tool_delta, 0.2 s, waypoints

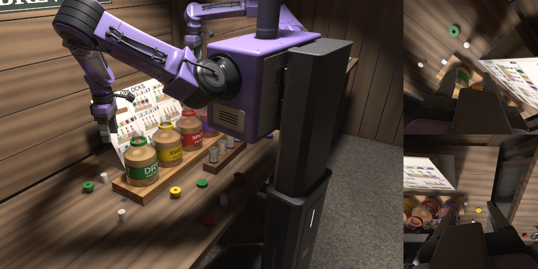R -37 354 1413, 0 100 -1, 38 1 92, 74. L -325 484 928, 1 100 0, 6 0 100, 60. Base. Camera 671, -1 46 89, 100 1 0

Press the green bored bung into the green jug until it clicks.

R500500500 L543459554500501485500 B500500501
